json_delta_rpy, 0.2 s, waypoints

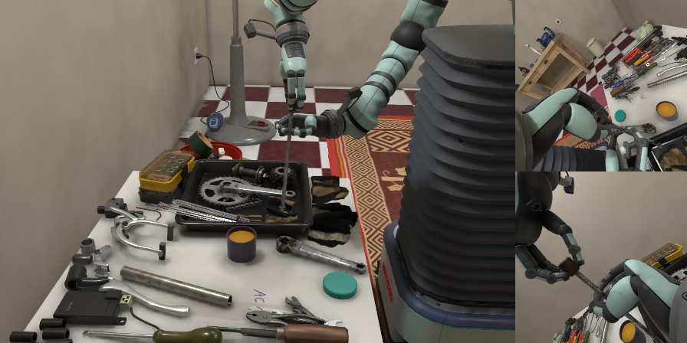R 492 80 605, 37 93 0, 93 -37 0, 0, tips 16 29 91, 16 44 92, 5 38 53. L 485 76 667, 0 0 -100, 27 -96 0, 13, tips 13 -26 104, 18 -52 105, 3 -52 105. Camera 483 937 969, 7 -88 -46, -100 -8 0

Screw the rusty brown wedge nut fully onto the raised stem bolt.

{"right": {"position": {"x": 0.0, "y": -0.3, "z": -0.1}, "rotation": {"roll": -0.1, "pitch": 0.1, "yaw": 0.0}, "thumb": {"thumb_x": 1.7, "thumb_y": 9.4, "thumb_z": -4.4}, "index": {"index_x": 1.6, "index_y": -9.2, "index_z": -5.8}, "middle": {"middle_x": 0.0, "middle_y": 0.0, "middle_z": -0.1}}, "left": {"position": {"x": 0.8, "y": -1.1, "z": 0.5}, "rotation": {"roll": 0.0, "pitch": 0.1, "yaw": -19.0}, "grip": 0.01, "thumb": {"thumb_x": -0.5, "thumb_y": -15.8, "thumb_z": -5.7}, "index": {"index_x": -0.9, "index_y": 8.2, "index_z": -2.9}, "middle": {"middle_x": -0.1, "middle_y": 6.7, "middle_z": -2.9}}}
